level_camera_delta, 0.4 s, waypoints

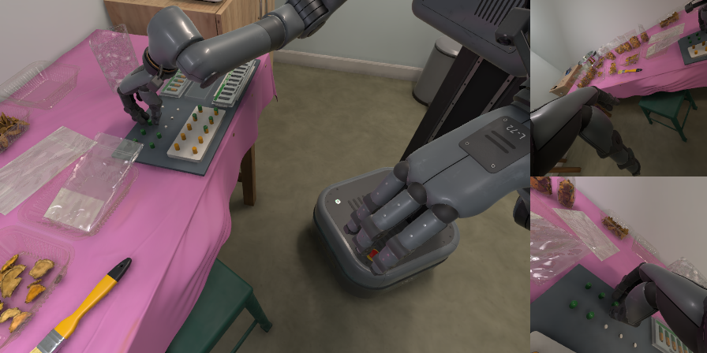R -261 436 517, -1 100 0, -97 -1 25, 13, tips 17 32 124, 25 61 125, 6 62 125, -13 40 66. L 153 270 162, 0 100 0, 93 0 37, 96, tips 17 13 122, 29 -106 123, 6 -107 125, -18 -107 121. Camera 1206, 0 78 62, 100 -1 0

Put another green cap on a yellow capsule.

R500505500500500500498t500503500i500496500m500497500r500500500
